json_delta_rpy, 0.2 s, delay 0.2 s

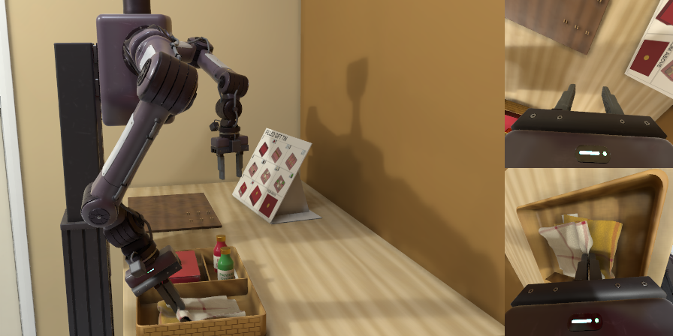R 95 -416 39, 49 -2 -87, -87 3 -50, 2. L 324 190 186, 1 -1 -100, 95 32 1, 50. Base. Camera 5 -1583 573, 21 96 -20, 98 -22 -1

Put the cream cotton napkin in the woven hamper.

{"right": {"position": {"x": -2.8, "y": 0.4, "z": -0.4}, "rotation": {"roll": 0.2, "pitch": 3.1, "yaw": 0.0}, "grip": 0.19}}
